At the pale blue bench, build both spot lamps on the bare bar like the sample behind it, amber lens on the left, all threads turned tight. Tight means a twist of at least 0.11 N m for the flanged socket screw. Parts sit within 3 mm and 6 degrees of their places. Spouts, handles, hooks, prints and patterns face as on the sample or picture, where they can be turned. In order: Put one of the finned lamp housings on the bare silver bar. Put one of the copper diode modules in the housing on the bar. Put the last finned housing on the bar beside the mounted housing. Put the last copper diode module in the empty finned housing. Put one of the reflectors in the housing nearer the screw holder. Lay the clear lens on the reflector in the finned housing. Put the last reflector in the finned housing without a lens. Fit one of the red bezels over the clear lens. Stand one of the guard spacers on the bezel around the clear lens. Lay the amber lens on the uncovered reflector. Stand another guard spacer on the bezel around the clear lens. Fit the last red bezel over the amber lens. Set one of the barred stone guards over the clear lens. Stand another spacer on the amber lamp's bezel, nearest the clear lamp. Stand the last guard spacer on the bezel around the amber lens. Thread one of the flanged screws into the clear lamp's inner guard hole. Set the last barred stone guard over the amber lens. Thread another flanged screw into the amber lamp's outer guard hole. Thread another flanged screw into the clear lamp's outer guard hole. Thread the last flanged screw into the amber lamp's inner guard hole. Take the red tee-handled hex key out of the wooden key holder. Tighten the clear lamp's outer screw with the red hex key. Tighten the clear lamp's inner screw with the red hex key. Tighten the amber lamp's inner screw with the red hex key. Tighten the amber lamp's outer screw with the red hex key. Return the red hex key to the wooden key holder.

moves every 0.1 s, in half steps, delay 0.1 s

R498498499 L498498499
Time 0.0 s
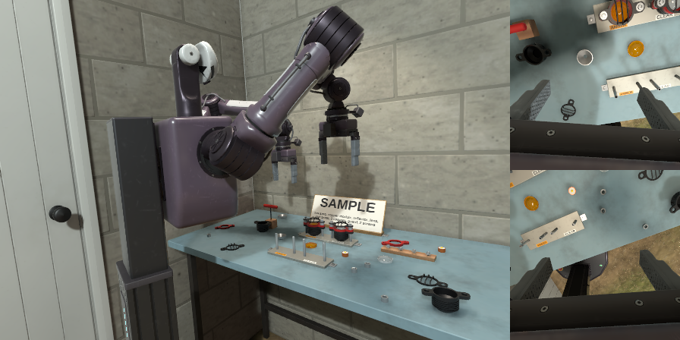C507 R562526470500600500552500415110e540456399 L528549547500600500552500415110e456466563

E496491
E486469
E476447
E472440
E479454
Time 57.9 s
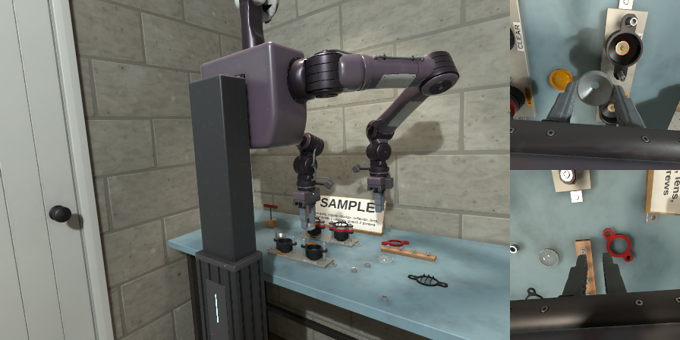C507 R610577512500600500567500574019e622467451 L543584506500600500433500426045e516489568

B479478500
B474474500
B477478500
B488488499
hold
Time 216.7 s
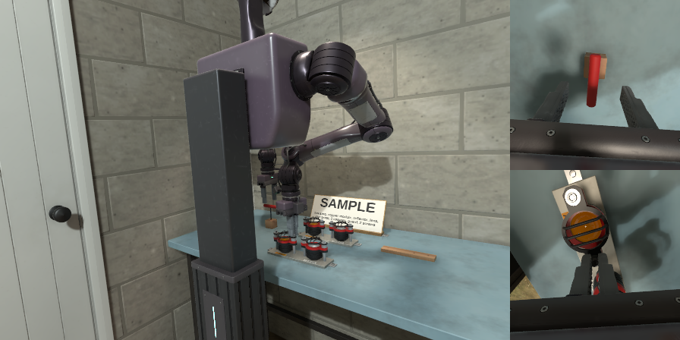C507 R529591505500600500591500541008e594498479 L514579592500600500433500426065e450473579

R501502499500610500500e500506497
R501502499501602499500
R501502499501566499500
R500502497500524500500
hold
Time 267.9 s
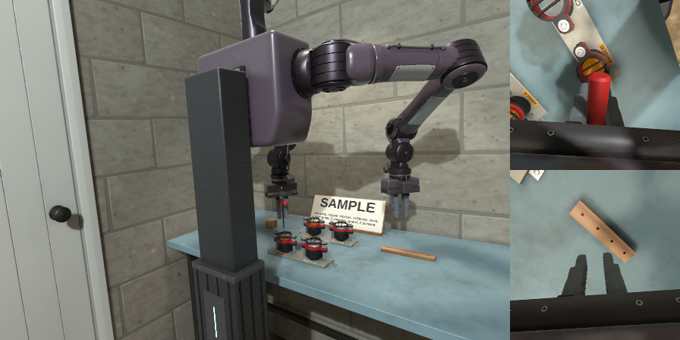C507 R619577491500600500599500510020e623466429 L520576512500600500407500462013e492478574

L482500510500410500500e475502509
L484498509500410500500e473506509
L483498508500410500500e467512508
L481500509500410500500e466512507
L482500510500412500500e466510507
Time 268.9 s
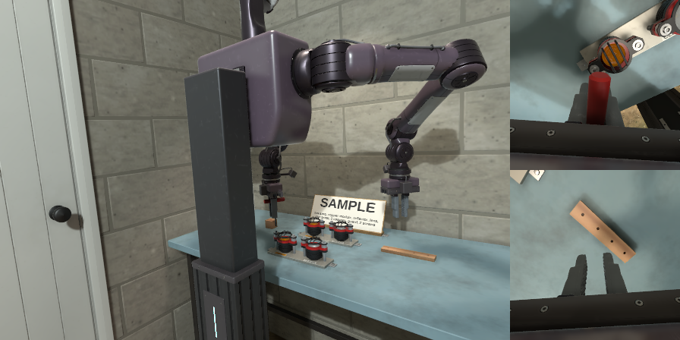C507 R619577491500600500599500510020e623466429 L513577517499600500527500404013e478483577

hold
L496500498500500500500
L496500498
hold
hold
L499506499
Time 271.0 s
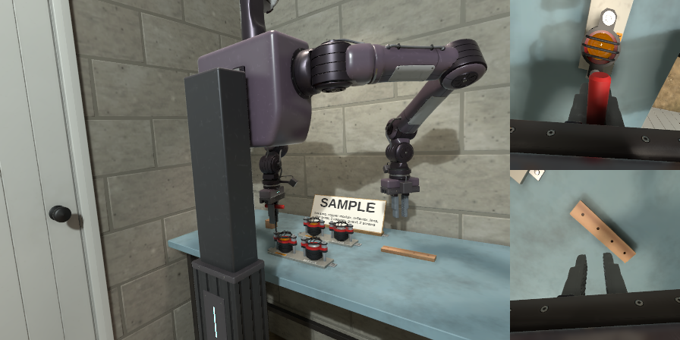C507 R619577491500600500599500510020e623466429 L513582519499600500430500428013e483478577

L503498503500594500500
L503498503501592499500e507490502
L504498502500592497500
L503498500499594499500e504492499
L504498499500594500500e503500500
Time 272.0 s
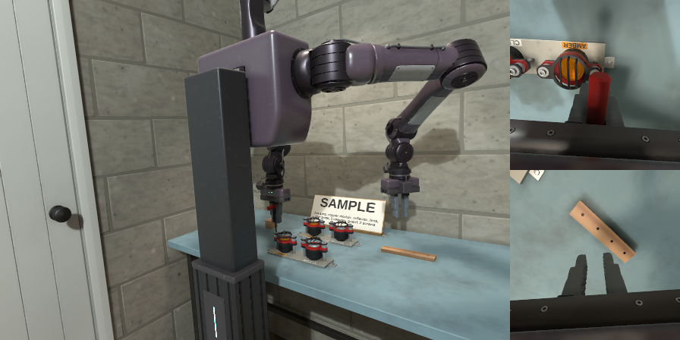C507 R619577491500600500599500510020e623466429 L516582519499600500441499581013e489474576

L503498494499594499500e504498496
L502498493500592500500
L502498493499592499500e503498500
L500498494499594499500e500502497
L500498494499594499500
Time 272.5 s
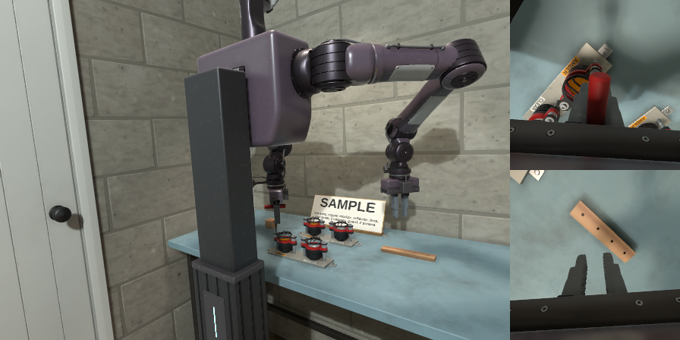C507 R619577491500600500599500510020e623466429 L516582517499600500525500597013e491474575

L497498494500594500500e504500499
L496498496500594500500
L494498497499594499500e494500500
L494498497500594500500e494504503
L493498498500594500500e493506501
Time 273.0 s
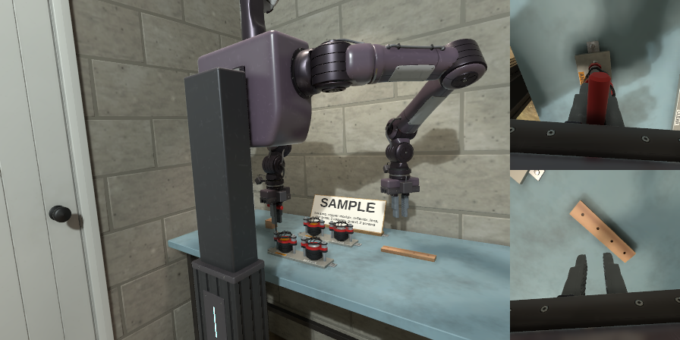C507 R619577491500600500600500510020e623466429 L515582516500600500590500543013e491474575

L492498500500594500500e494500503
L492498500500594500500
L490498501501594501500
L490498501501590501500
L493498501501556501500
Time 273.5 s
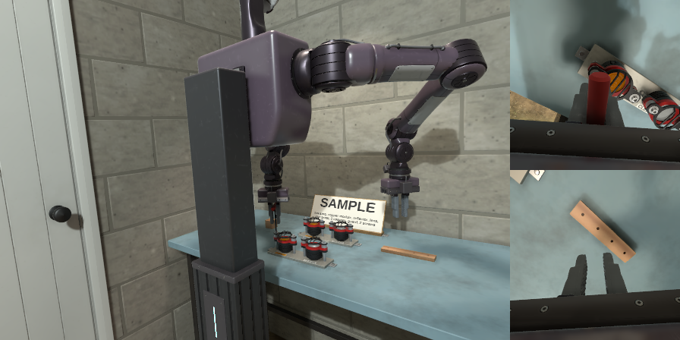C507 R619577491500600500599500510020e623466429 L514582516500600500591500460013e493471575

L494498500500522500500
hold
hold
L499498499500474500500
L500496497500450500500
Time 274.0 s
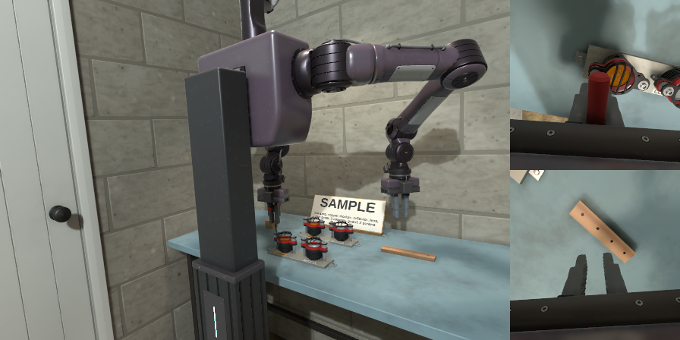C507 R619577491500600500599500510020e623466429 L514582516500600500584500445013e494471575

L499488499500462500500
L497480500500484500500
L499474499501490499500
L499474499501480499500
L499484501500460500500
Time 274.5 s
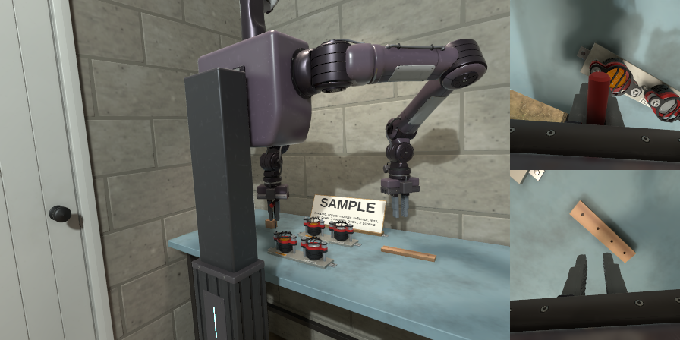C507 R619577491500600500599500510020e623466429 L514578516500600500596500472013e492470576

L497494503500442500500
L499498501500424500500
L497500503500412500500
L497500503500408500500
L500498503501408499500
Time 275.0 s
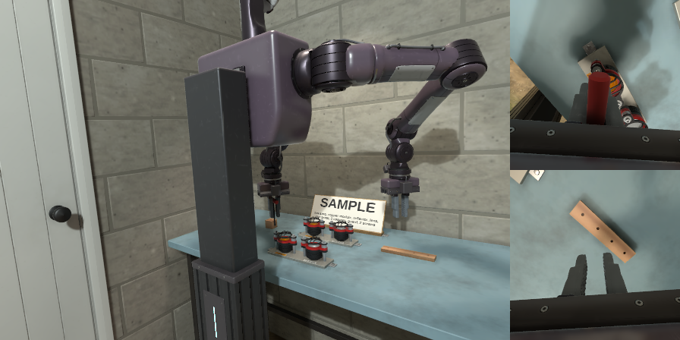C507 R619577491500600500599500510020e623466429 L514576517499600500593501537013e486474577

L499498501501408499500
L499500501500408500500
L497500503500408500500
L499500501500406500500e484510503
L500498503501406499500
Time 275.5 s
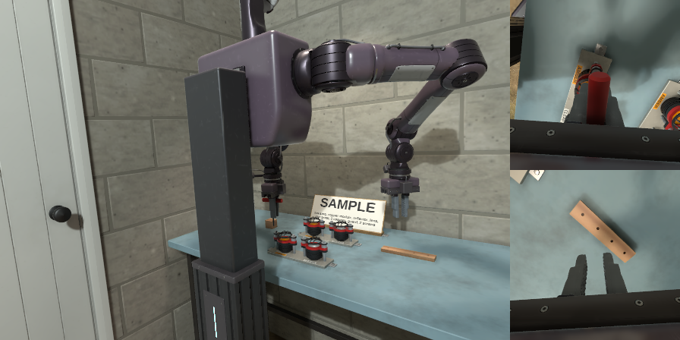C507 R619577491500600500599500510020e623466429 L514576517499600500530500595013e481479577

L498498504501408499500
L497500503500408500500
L497500503500406500500
L500498503501406499500
L499498501500408500500e489510499
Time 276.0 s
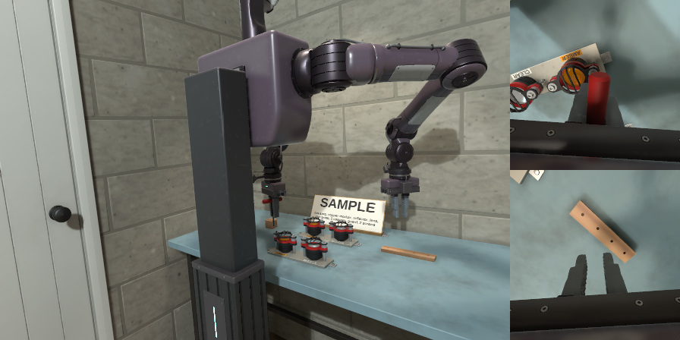C507 R619577491500600500599500510020e623466429 L514576518500600500445500583013e477483577

L499500501500408500500
L499500501500408500500e500494503
L499498501500418500500e504486504
L499498501500432500500
L497500500500450500500
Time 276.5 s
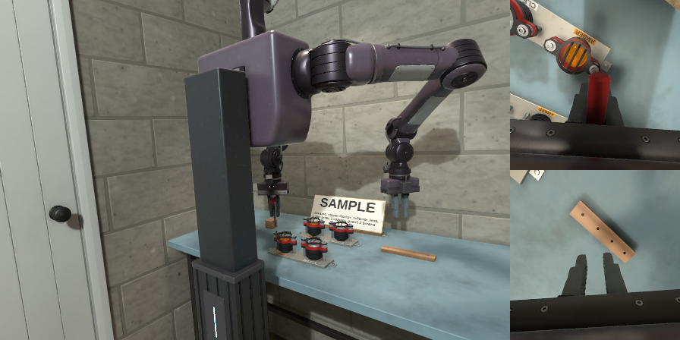C507 R619577491500600500600500510020e623466429 L514576519500600500401500516013e476483577

L497500500500470500500
L497498500500486500500
hold
hold
L499508499
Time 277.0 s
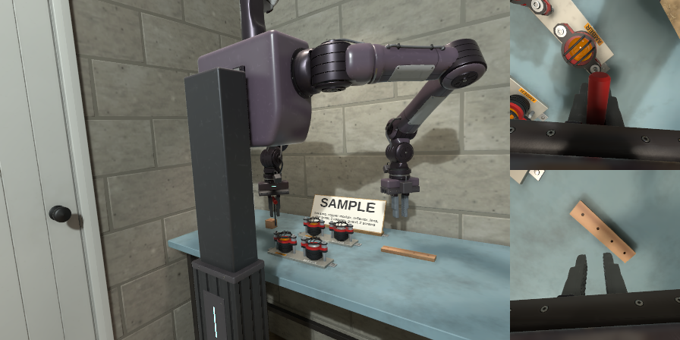C507 R619577491500600500599500510020e623466429 L514576519500600500400500496013e475484577

L499516499
L499518499
L497518500
L497514500
L499510499
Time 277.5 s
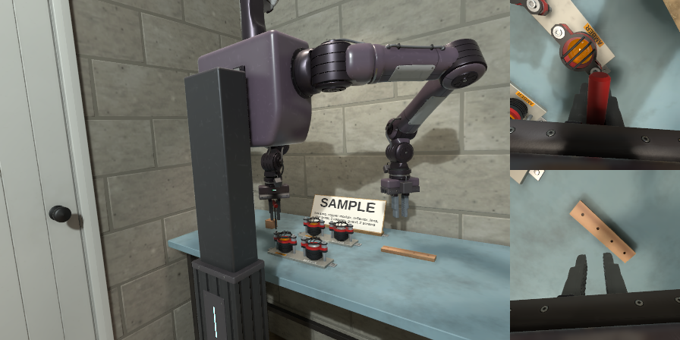C507 R619577491500600500599500510020e623466429 L514581519499600500400499496013e475487576

L499506499
L497504500501506499500
L499504499500536497500
L501504499499570499500e515482502
L503504497500586500500
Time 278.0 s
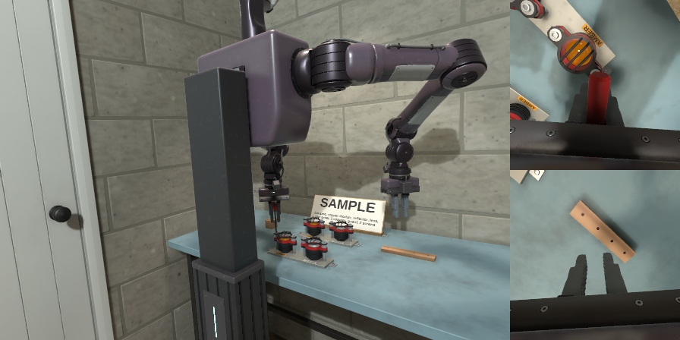C507 R619577491500600500600500510020e623466429 L515582519500600500400500508013e475487576

L503504497500590500500
L502500496500590500500
L502500496500590500500
L500500494500590500500
L500500494500592500500e525478501
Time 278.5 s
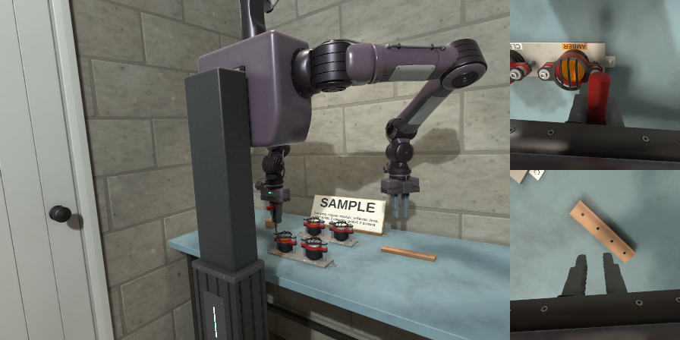C507 R619577491500600500599500510020e623466429 L516582518500600500444500583013e482481576

L497498494499592501500
L497498494499592501500
L496498493500592500500
L493498493499592499500
L493498493500594500500e529474496
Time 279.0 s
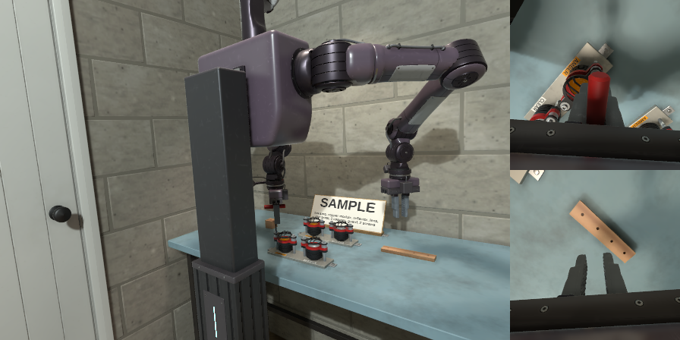C507 R619577491500600500599500510020e623466429 L516582517500600500516500599013e487477576

L493498493500594500500e519488494
L493498493499592501500e504498499
L493498493500592500500
L492498494499594499500e503496497
L493498495500594500500e499500501
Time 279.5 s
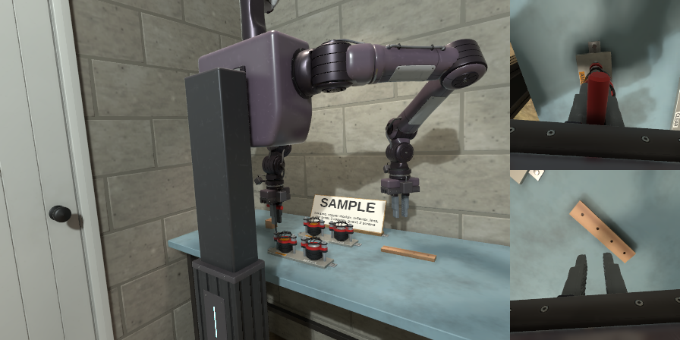C507 R619577491500600500599500510020e623466429 L515582516499600500589501546013e491474575

L493498495500592500500
L493498498499592499500
L492498500499594499500
L499498499500494500500
L499498499
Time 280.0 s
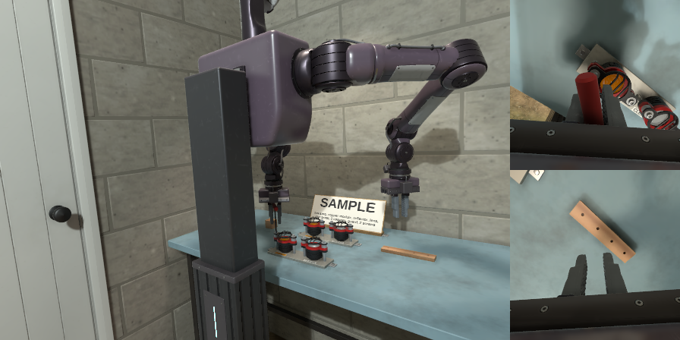C507 R619577491500600500599500510020e623466429 L515582516499600500598501479018e493473575

hold
L497500500501514499500
hold
L497500500500508500500
L500498500500480500500
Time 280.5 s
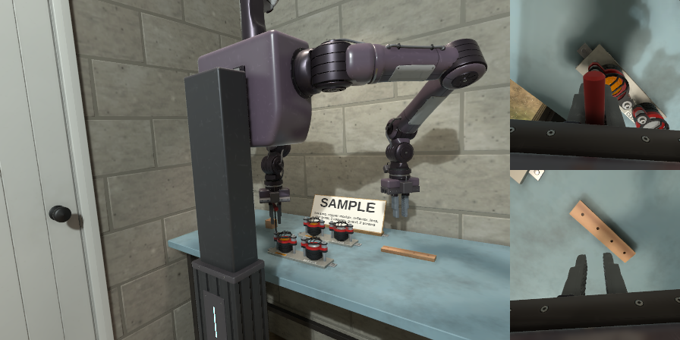C507 R619577491500600500599500510020e623466429 L515582516499600500600501498014e492473575

L503498500499446499500
L503488500499452499500
L500476500500478500500
L498466504500486500500
L498462513500478500500
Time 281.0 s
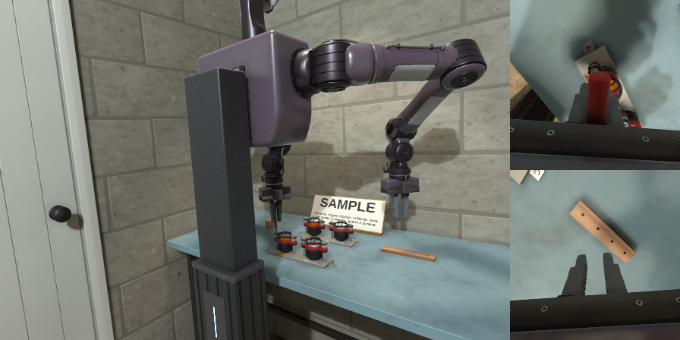C507 R619577491500600500599500510020e623466429 L515579516499600499596501528013e489473576

L496472528500460500500
L496488544501440499500
L496498558501422499500
L494500568500410500500e432488511
L494500570500406500500
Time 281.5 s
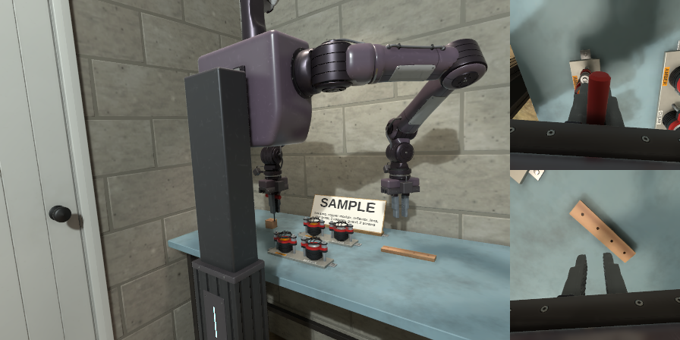C507 R619577491500600500599500510020e623466429 L515574527500600500568500574013e474469580

L495498569503406500500
L495500566501404501500
L497500568500404500500
L495498569501404499500
L495498569501404499500
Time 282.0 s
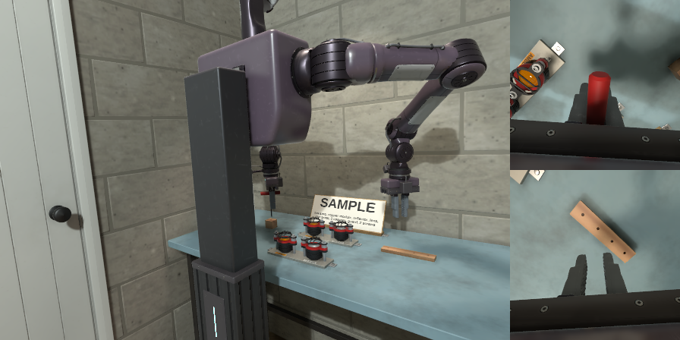C507 R619577491500600500599500510020e623466429 L514574547500600500482500598013e457469580

L495500569500406500500e470496497
L495500569500406500500e480496496
L497498568503404500500
L497498568503404500500
L497500568500406500500
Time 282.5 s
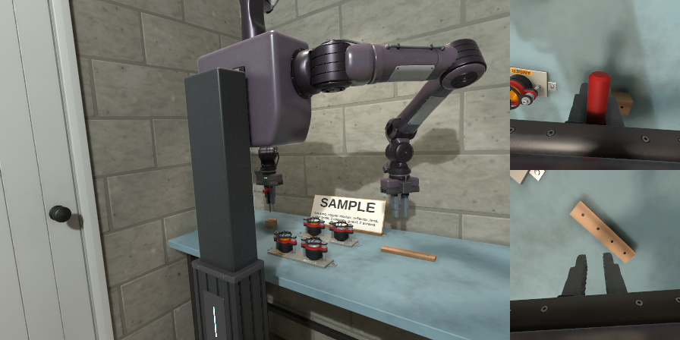C507 R618576491500600500599500510020e623466429 L513574566500600501411499546013e450469579

L495500566500406500500
L495510566501404499500
L495524569501404499500e508512500
L495536563500414500500e518514502
L497542554500424500500
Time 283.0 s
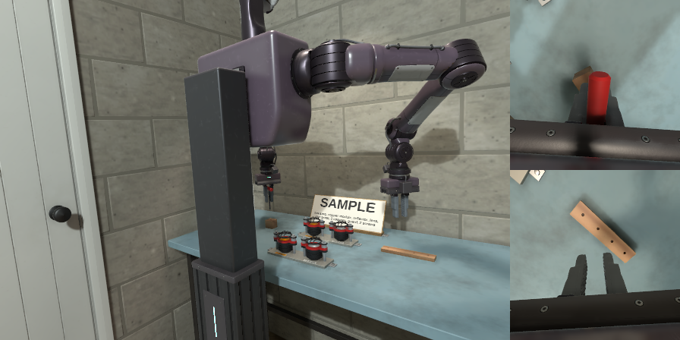C507 R618576491500600500600500510020e623466429 L512578586499600500409500459013e449472579

L498536537501444499500
L499522523501466499500
L498508510501484499500
hold
L499498499500500500500
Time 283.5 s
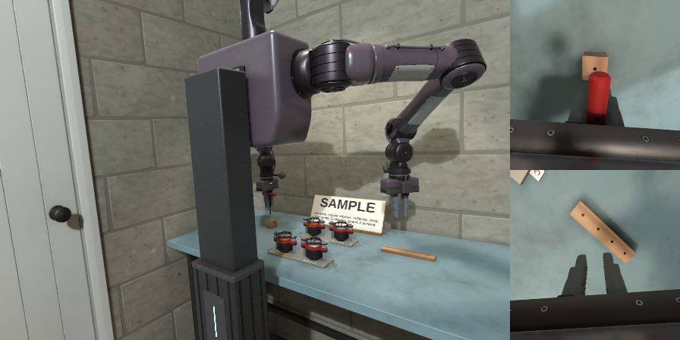C507 R618577491500600500599500510020e623466429 L512586593500600500431500428013e451476578

hold
Re500508503 Le504510502
L500506497
L500516497
L501522499
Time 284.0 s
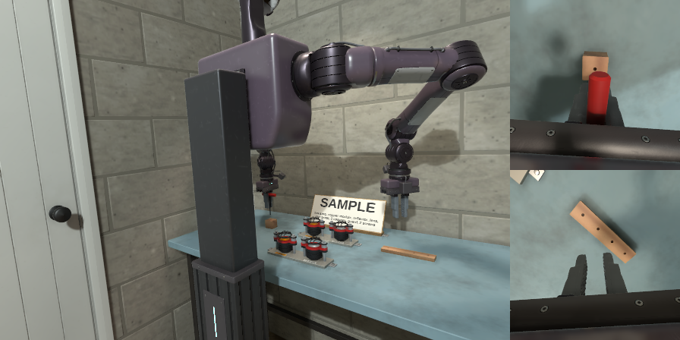C507 R618577491500600500599500510020e623467429 L512586593500600500431500428013e451477578

L500526497
L499520499
L497514497
L499506499
hold
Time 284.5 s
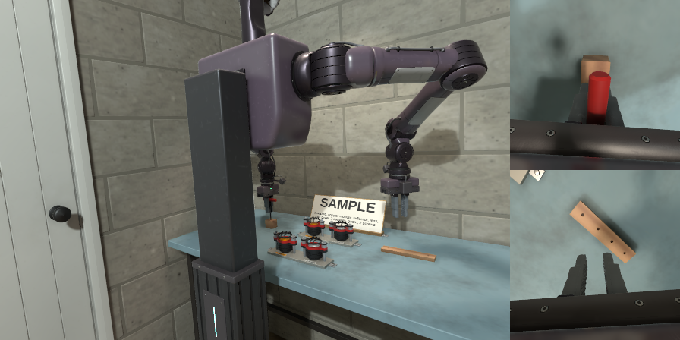C507 R618577491500600500600500510020e623467429 L512593593500600500431500428013e453480578

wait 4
L500498497
hold
hold
hold
L499512499
L499526499
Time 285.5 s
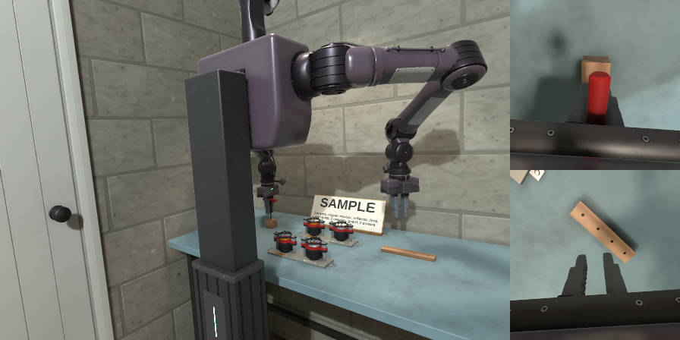C507 R618577491500600500599500510020e623467429 L512593593500600500431500428013e454480578

L499528499
L499524499
L499516496
L497508497
hold
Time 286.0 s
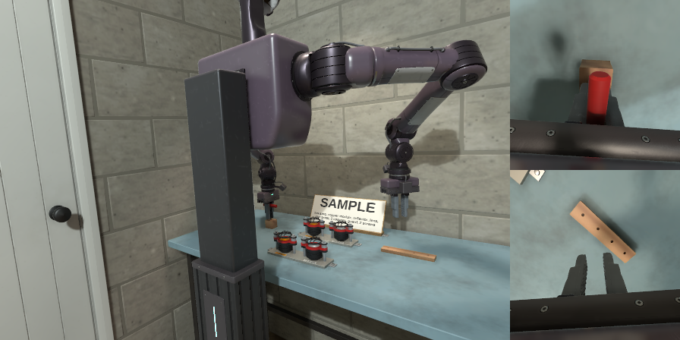C507 R618577491500600500599500510020e623467429 L512599593500600500431500428013e456483578

hold
hold
L501498499500500500524
hold
hold
hold
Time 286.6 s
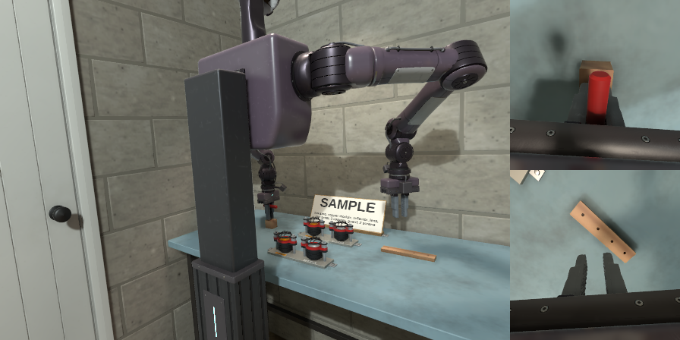C507 R618577491500600500600500510020e623467429 L512600593500600500431500428029e456484578

hold
hold
L499492499
L499480499
L499458499
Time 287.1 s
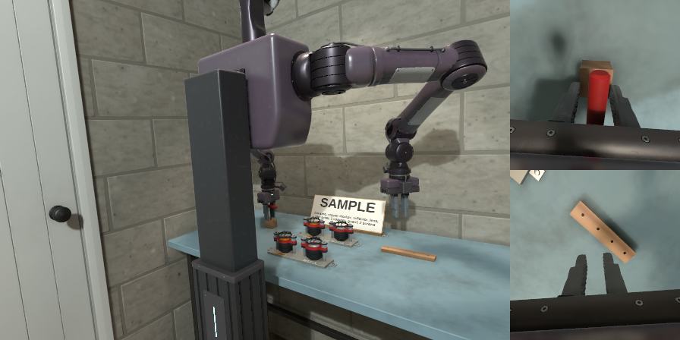C507 R618577491500600500599500510020e623467429 L513598593500600500431500428037e455483578

L496432498
L497418497e483462505
L497416497
L497430497
L499452499
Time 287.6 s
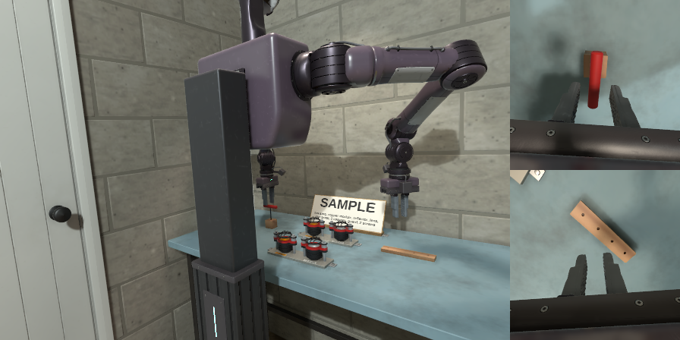C507 R618577491500600500599500510020e623467429 L512578593500600500431500428037e448474578

L500474500
hold
hold
hold
hold
